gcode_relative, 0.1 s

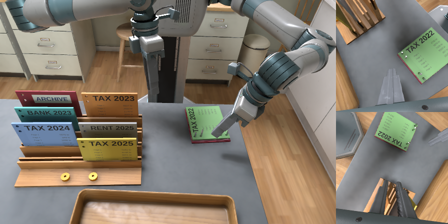R 588 -66 1007, 13 11 -98, 92 35 16, 20. L 675 130 913, -7 -37 -93, -91 41 -10, 0. Base. Camera 1159 -49 1479, -71 4 -71, 1 100 5

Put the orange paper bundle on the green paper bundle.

T1 G91 G1 X3.3 Y-7.3 Z6.1 A-5.0 B0.6 C-3.7 S20.3
T2 G91 G1 X0.0 Y0.0 Z0.0 A0.0 B0.0 C0.0 S0.2
